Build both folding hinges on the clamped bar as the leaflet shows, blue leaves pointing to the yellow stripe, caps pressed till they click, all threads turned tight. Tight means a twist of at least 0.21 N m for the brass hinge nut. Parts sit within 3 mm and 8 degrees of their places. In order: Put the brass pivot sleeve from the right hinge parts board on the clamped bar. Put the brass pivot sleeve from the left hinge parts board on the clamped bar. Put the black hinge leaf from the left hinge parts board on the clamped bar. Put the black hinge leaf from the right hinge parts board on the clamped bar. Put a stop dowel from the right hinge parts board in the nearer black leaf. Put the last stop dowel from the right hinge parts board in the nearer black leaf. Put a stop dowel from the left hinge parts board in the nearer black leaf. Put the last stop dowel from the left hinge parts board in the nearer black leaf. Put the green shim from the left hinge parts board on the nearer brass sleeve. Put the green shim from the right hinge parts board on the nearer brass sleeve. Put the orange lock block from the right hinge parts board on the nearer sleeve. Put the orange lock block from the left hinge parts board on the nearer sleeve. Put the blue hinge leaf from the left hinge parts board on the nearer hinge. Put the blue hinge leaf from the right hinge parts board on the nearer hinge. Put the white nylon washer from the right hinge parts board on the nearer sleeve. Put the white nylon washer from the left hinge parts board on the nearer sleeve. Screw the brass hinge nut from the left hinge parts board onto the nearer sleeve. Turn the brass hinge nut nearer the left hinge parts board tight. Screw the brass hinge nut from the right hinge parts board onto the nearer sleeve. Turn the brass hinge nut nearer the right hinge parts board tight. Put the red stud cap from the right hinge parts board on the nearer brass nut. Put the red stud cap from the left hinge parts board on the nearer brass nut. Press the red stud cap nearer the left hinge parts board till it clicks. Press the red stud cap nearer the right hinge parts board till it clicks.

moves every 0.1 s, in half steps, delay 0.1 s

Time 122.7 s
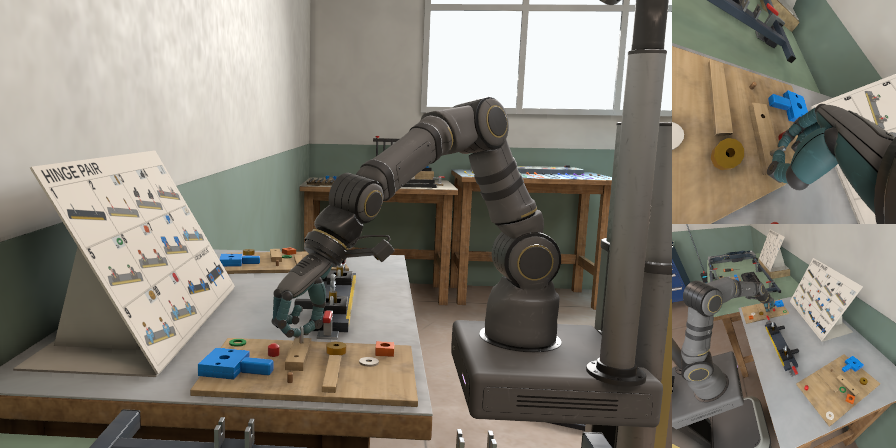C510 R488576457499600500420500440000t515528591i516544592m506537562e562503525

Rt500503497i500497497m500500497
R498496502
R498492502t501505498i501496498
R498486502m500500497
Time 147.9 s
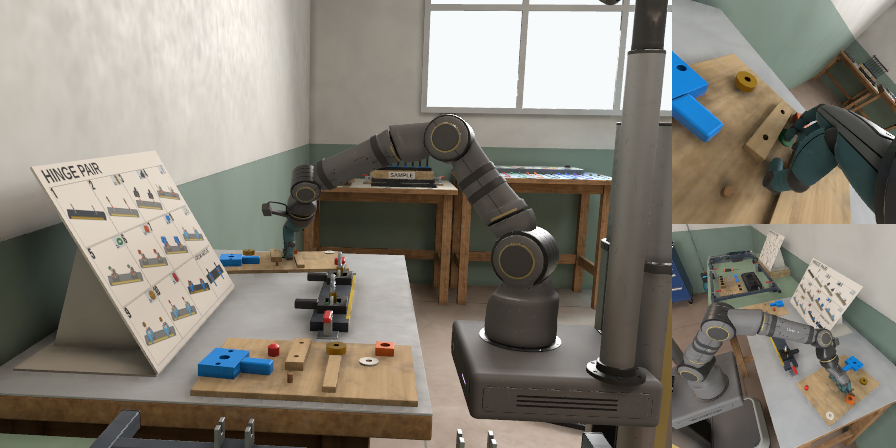C510 R473582599490599498485501599018t513519590i514561592m506537562e555510552

hold
R501500496
R502500489
R504500483
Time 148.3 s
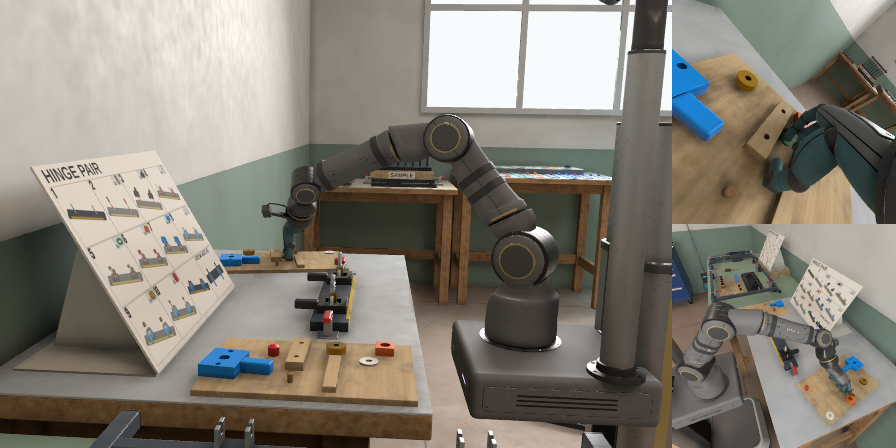C510 R473582599490600499485500599018t513519590i514561592m506537562e555510551

R505500476
R504500474
R504500474
R505500476
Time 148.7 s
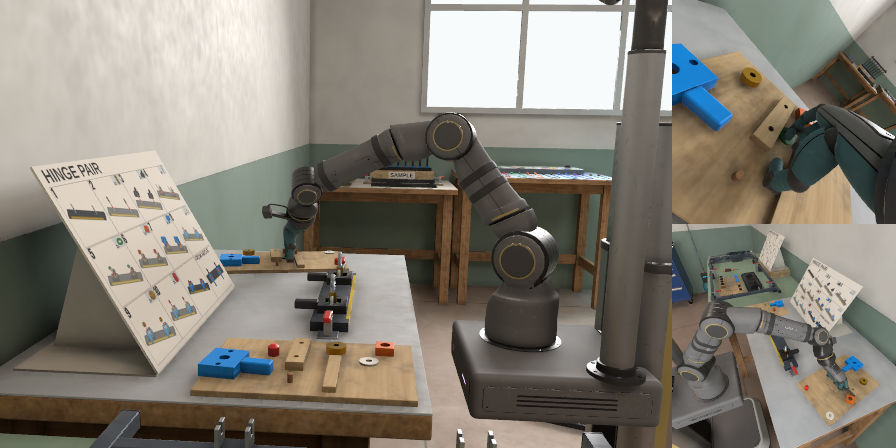C510 R474582596490600499485500599018t513519590i514561592m506537562e555509550

R503500479
R503500485
R502500489
R501498496
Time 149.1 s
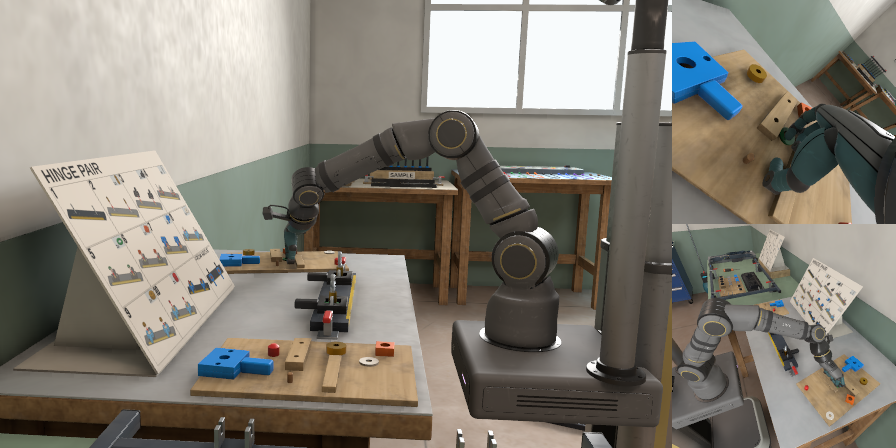C510 R474582592490600499486500599018t513519590i514561592m506537562e556508548

R500496500
R500488502
R499480504
R499474513
